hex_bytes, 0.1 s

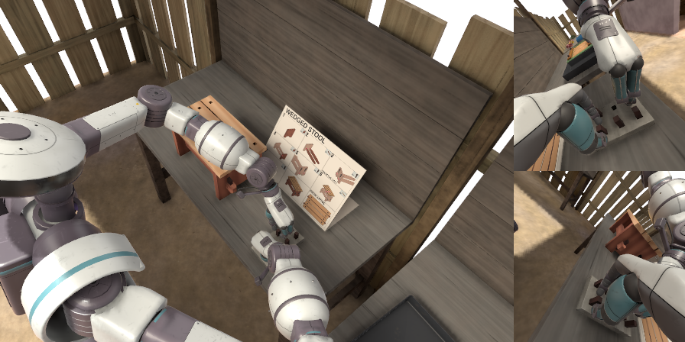R 34 1267 607, 18 97 15, -54 -3 84, 9, tips 21 37 153, 23 79 155, 9 54 93. L 76 1269 701, 1 100 0, -67 1 74, 9, tips 21 -37 153, 23 -79 155, 9 -54 93. Base. Camera 1323, 0 79 61, 100 0 0

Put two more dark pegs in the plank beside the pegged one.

800800800800800800FD58008138008067E7801800800800800800800800800800FCC8007E9800800814800800800800800800800
